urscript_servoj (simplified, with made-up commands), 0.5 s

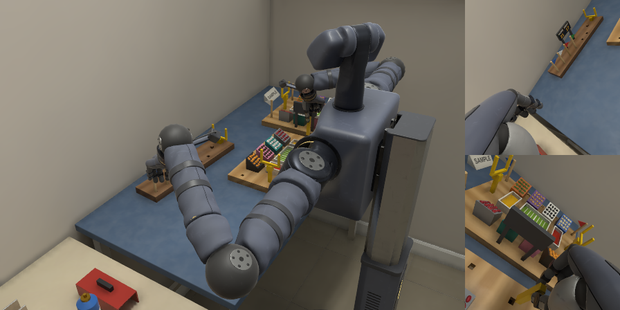R joints 100 93 -112 122 51 -99 120, 360 -528 142, 0 0 -100, -1 -100 0, 0, tips 15 37 124, 16 58 126, 7 46 63, -10 42 56, -22 42 51. L joints 111 95 -84 130 102 -75 8, 380 329 323, 0 0 -100, -87 50 0, 96, tips 15 9 124, 21 -103 125, 4 -103 125, -12 -104 122, -27 -99 105. Torso joints 749. Base. Camera -245 1009 976, 46 -71 -53, -85 -53 -3
right: servoj([1.7503, 1.6310, -1.9566, 2.1293, 0.8960, -1.7298, 2.0959])
right: rq_move(254)
right: set_thumb([0.015, 0.037, 0.124])
right: set_index([0.016, 0.058, 0.126])
right: set_middle([0.007, 0.046, 0.063])
right: set_ring([-0.010, 0.042, 0.056])
right: set_little([-0.022, 0.042, 0.051])
left: servoj([1.9387, 1.6625, -1.4657, 2.2710, 1.7739, -1.3068, 0.1373])
left: rq_move(0)
left: set_thumb([0.015, 0.009, 0.124])
left: set_index([0.021, -0.103, 0.125])
left: set_middle([0.004, -0.103, 0.125])
left: set_ring([-0.012, -0.104, 0.122])
left: set_little([-0.027, -0.099, 0.105])
set_torso([0.749])
set_base([0.000, 0.000, 0.0000])

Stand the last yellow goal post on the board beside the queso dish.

right: servoj([1.6995, 1.6119, -1.9917, 2.1086, 0.8671, -1.6770, 2.1491])
right: rq_move(255)
right: set_thumb([0.017, 0.051, 0.119])
right: set_index([0.019, 0.045, 0.120])
right: set_middle([0.007, 0.045, 0.064])
right: set_ring([-0.010, 0.041, 0.057])
right: set_little([-0.021, 0.041, 0.051])
left: servoj([1.9385, 1.6617, -1.4659, 2.2711, 1.7729, -1.3068, 0.1379])
left: set_thumb([0.015, 0.010, 0.124])
left: set_ring([-0.012, -0.103, 0.121])
left: set_little([-0.027, -0.102, 0.104])
set_base([0.000, 0.000, 0.0001])
